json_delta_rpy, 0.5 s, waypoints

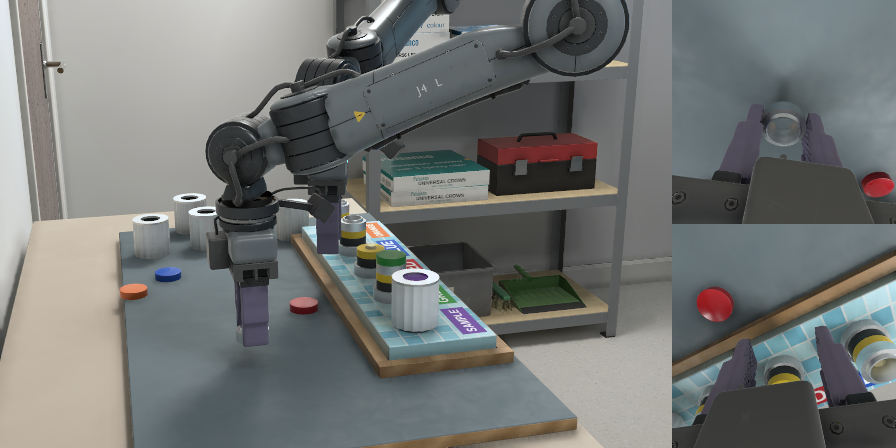R 192 -71 92, 0 0 -100, -29 -96 0, 54. L 331 128 57, 0 0 -100, 0 -100 0, 36. Base. Camera 467 1106 474, -23 -93 -29, -97 24 -1

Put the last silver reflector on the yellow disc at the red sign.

{"right": {"position": {"x": 156.9, "y": -81.0, "z": -24.2}, "rotation": {"roll": 0.0, "pitch": -0.1, "yaw": 0.0}}, "left": {"position": {"x": -135.8, "y": -123.6, "z": 45.7}, "rotation": {"roll": 0.1, "pitch": 0.0, "yaw": 0.0}, "grip": 0.31}, "base": {"forward": 0.0, "left": -0.1, "turn_left": 0.0}}
